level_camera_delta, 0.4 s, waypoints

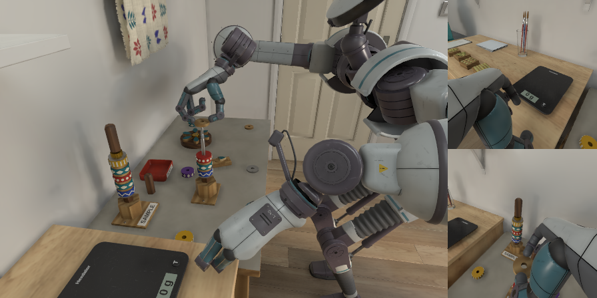R -73 337 733, 1 90 -44, -100 0 -2, 22, tips 24 28 134, 25 86 136, 9 56 79. L -12 422 352, -35 87 35, 69 -1 72, 36, tips 23 -19 141, 23 -97 143, 8 -54 93. Camera 605, -1 50 86, 100 2 0

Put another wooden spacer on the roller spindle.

R499514501499500501485t500503498i501495498m500499502 L500500500500500500499t500500500i500499501m500499500
